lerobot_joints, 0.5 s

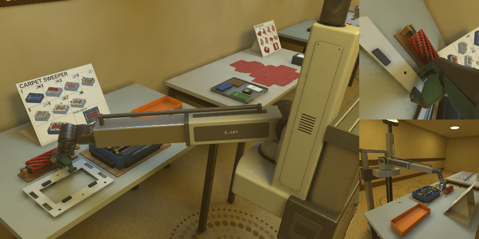R joints -38 81 302 -30 -66 39, 745 439 19, -13 -26 -96, 99 3 -14, 39, tips 15 20 122, 21 74 123, 4 74 123, -12 67 119, -28 68 107. Torso joints 709. Base. Camera -285 1101 912, 52 -71 -48, -78 -62 8
{"j1.pos": -37.6, "j2.pos": 81.0, "j3.pos": 301.7, "j4.pos": -29.5, "j5.pos": -66.1, "j6.pos": 38.6, "grip.pos": 42, "thumb_x.pos": 14.9, "thumb_y.pos": 19.5, "thumb_z.pos": 121.6, "index_x.pos": 21.0, "index_y.pos": 73.5, "index_z.pos": 122.9, "middle_x.pos": 3.6, "middle_y.pos": 73.8, "middle_z.pos": 123.1, "ring_x.pos": -12.5, "ring_y.pos": 67.1, "ring_z.pos": 119.3, "little_x.pos": -27.6, "little_y.pos": 68.1, "little_z.pos": 107.4, "t1.pos": 709.5, "forward.pos": 0.0, "left.pos": 0.0, "turn_left.pos": 0.0}

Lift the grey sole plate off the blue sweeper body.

{"j1.pos": -37.6, "j2.pos": 80.8, "j3.pos": 302.0, "j4.pos": -29.6, "j5.pos": -65.9, "j6.pos": 38.7, "grip.pos": 46, "thumb_x.pos": 15.0, "thumb_y.pos": 17.1, "thumb_z.pos": 120.9, "index_x.pos": 21.0, "index_y.pos": 76.1, "index_z.pos": 122.9, "middle_x.pos": 3.7, "middle_y.pos": 76.0, "middle_z.pos": 123.1, "ring_x.pos": -12.4, "ring_y.pos": 68.8, "ring_z.pos": 119.2, "little_x.pos": -27.6, "little_y.pos": 70.1, "little_z.pos": 107.4, "t1.pos": 709.6, "forward.pos": 0.0, "left.pos": -0.2, "turn_left.pos": 0.0}
